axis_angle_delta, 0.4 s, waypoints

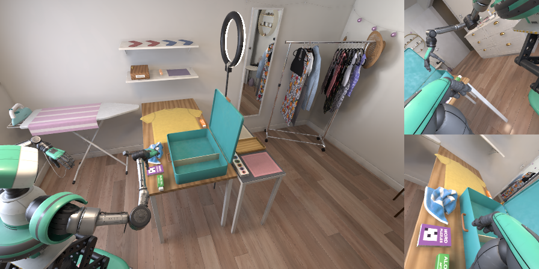R 589 -269 1014, 17 3 -99, 97 15 17, 96, tips 15 -12 123, 21 106 124, 4 106 125, -13 107 122, -28 104 102. L 367 247 992, 1 -26 -97, 0 97 -26, 96, tips 15 12 123, 21 -106 124, 4 -106 125, -13 -107 122, -28 -104 102. Base. Camera -182 -879 1895, 78 25 -58, 32 -95 2

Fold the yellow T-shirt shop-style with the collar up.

right position: 0.1 0.6 0.3; rotation: -0.24 -0.21 0.95 0.8
left position: 0.0 0.0 0.0
base: 0.0 0.0 0.0
